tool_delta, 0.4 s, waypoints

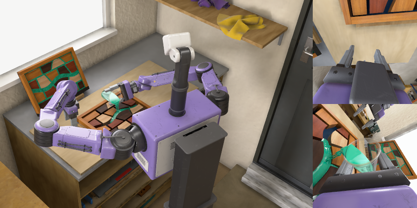R -179 1344 1594, -89 17 -42, -31 -91 27, 68. L -351 1357 1408, 0 100 0, 56 0 -83, 63. Base. Camera 1457, 3 65 76, 100 -5 0

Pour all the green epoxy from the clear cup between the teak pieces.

R511500515502509495499 L500500500 B500500500
